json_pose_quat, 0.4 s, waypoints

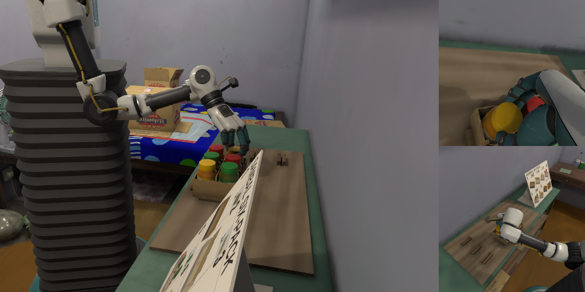R 481 -332 97, 14 4 -99, 48 -88 3, 36, tips 15 21 124, 24 72 125, 6 71 125, -10 43 56, -22 42 51. Base. Camera 263 -1209 450, 18 92 -36, 98 -17 4
{"arm": {"position": [0.481, -0.332, 0.097], "rotation": [0.004, -0.966, -0.249, -0.073], "gripper": 0.036, "thumb": [0.015, 0.021, 0.124], "index": [0.024, 0.072, 0.125], "middle": [0.006, 0.071, 0.125], "ring": [-0.010, 0.043, 0.056], "little": [-0.022, 0.042, 0.051]}, "base": [0.000, 0.000, 0.000]}

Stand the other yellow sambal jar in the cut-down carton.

{"arm": {"position": [0.480, -0.332, 0.095], "rotation": [0.004, -0.966, -0.249, -0.074], "gripper": 0.027, "thumb": [0.015, 0.023, 0.124], "index": [0.024, 0.071, 0.125], "middle": [0.006, 0.070, 0.125], "ring": [-0.010, 0.044, 0.055]}}
